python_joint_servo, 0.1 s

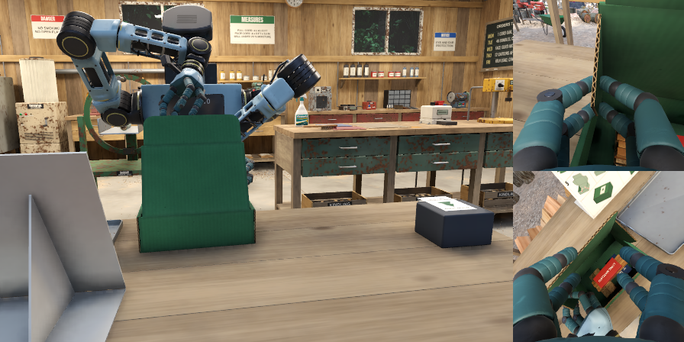R joints 136 16 -97 117 -89 99 57, 414 -40 289, 68 -26 -68, -63 -68 -37, 47, tips 18 -32 131, 19 32 131, -19 32 131, -19 -31 131. L joints 112 14 -130 133 -154 107 50, 473 101 135, 96 19 -22, 21 -98 4, 0, tips 19 6 130, 19 -6 130, -19 -7 130, -19 6 130. Torso joints 604. Base. Camera 1383 -17 334, -97 17 -20, 17 99 -1
right.servo_j([2.377, 0.282, -1.686, 2.048, -1.553, 1.722, 0.986])
right.gripper.move(0.047)
right.move_thumb(0.018, -0.032, 0.131)
right.move_index(0.019, 0.032, 0.131)
right.move_middle(-0.019, 0.032, 0.131)
right.move_ring(-0.019, -0.031, 0.131)
left.servo_j([1.957, 0.253, -2.268, 2.328, -2.683, 1.875, 0.881])
left.gripper.move(0.000)
left.move_thumb(0.019, 0.006, 0.130)
left.move_index(0.019, -0.006, 0.130)
left.move_middle(-0.019, -0.007, 0.130)
left.move_ring(-0.019, 0.006, 0.130)
torso.move(0.604)
base.move(0.000, 0.000, 0.000)

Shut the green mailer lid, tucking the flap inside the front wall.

right.servo_j([2.346, 0.221, -1.637, 1.786, -1.452, 1.731, 0.975])
right.gripper.move(0.048)
right.move_thumb(0.018, -0.031, 0.131)
right.move_ring(-0.019, -0.032, 0.131)
left.servo_j([1.955, 0.250, -2.270, 2.327, -2.688, 1.880, 0.887])
left.move_thumb(0.019, -0.015, 0.117)
left.move_index(0.019, 0.026, 0.105)
left.move_middle(-0.019, 0.026, 0.105)
left.move_ring(-0.019, -0.028, 0.106)
